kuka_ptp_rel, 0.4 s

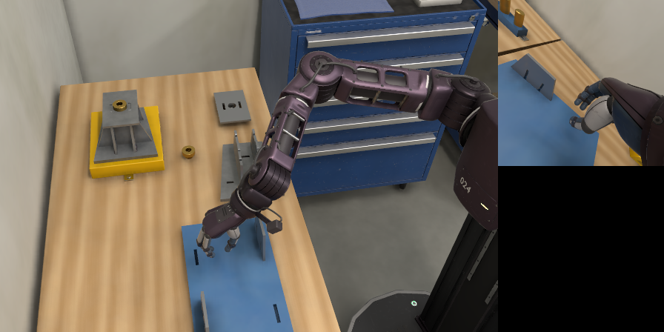R joints 100 31 -111 86 61 -59 74, 628 -122 127, 2 -1 -100, 99 -12 2, 20, tips 13 23 104, 20 56 105, 5 56 105, -8 34 55, -18 33 50. Torso joints 670. Base. Camera 820 514 1041, -26 -65 -71, -94 35 2

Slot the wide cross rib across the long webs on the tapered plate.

PTP_REL {A1 -5.15, A2 -18.34, A3 4.53, A4 -26.62, A5 6.34, A6 -0.77, A7 -7.69}
GRIP(21.5)
SET_thumb({thumb_x -0.1, thumb_y -0.5, thumb_z 0.9})
